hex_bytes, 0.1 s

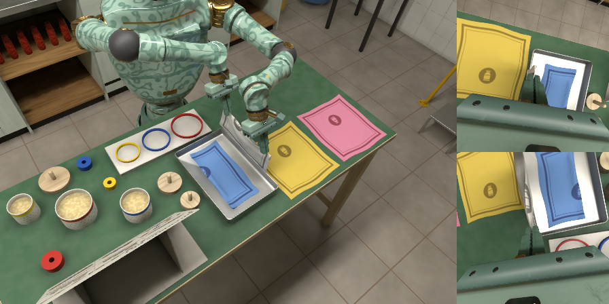R 42 921 881, 25 91 -33, -81 0 -59, 2. L 163 920 715, 25 91 -35, -80 -1 -59, 2. Base. Camera 1905, 4 80 60, 100 -5 0

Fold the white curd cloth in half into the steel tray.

800800800800800800FFF800800800800800800FE78317BA7FE
